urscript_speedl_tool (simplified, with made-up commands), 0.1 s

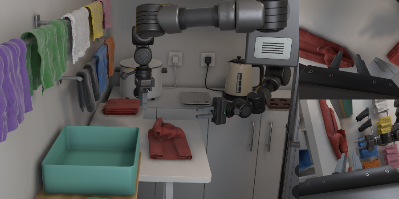R 218 565 1621, -93 0 -36, 0 -100 0, 20. L -20 521 1588, 0 100 1, -24 0 97, 40. Base. Camera 645, 0 30 95, 100 -1 0

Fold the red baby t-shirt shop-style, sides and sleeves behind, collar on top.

right: speedl(in_tool([0.000, 0.000, 0.000, 0.00, 0.00, 0.00]), a=5)
right: rq_move(210)
left: speedl(in_tool([-0.017, -0.049, 0.017, 0.00, 0.01, -0.61]), a=5)
left: rq_move(162)
set_base([0.000, 0.000, 0.00])
